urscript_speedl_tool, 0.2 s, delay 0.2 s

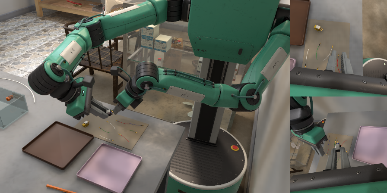R -105 502 648, 64 72 27, 4 31 -95, 10. L -74 580 770, -47 84 26, 49 1 87, 13. Camera 643, 3 56 83, 100 -5 0

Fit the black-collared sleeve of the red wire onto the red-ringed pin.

speedl(in_tool([0.002, 0.001, -0.001, 0.01, 0.02, 0.02]), a=5) # right
rq_move(255) # right
speedl(in_tool([-0.010, 0.004, 0.020, 0.01, -0.03, 0.00]), a=5) # left
rq_move(224) # left
